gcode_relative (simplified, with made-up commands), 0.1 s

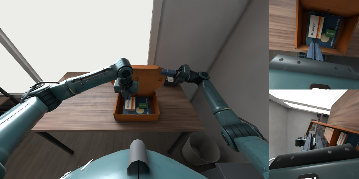R 593 -151 252, 18 98 7, 40 -1 -92, 12. L 475 49 155, 17 -2 -98, -7 -100 1, 4. Base. Camera 113 2 547, 74 2 -67, 3 -100 0

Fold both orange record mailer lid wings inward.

T1 G91 G1 X-1.9 Y-15.7 Z-1.0 A-2.5 B-1.4 C-1.4 S11.9
T2 G91 G1 X8.9 Y26.6 Z7.4 A-1.3 B-4.5 C-1.4 S0.0
